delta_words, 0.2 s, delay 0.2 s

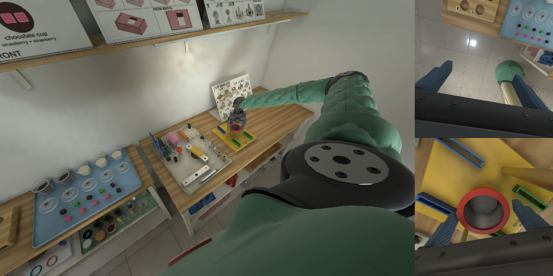R 213 744 800, 1 100 1, 99 0 -13, 100. L -847 234 -19, 0 100 0, 79 0 61, 110. Base. Head -38 47. Camera 828, 0 73 68, 100 0 0

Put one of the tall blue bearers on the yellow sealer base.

R left 10 up 17 away 2 tipnear 1 cw 1 open 1 L away 1 E501500
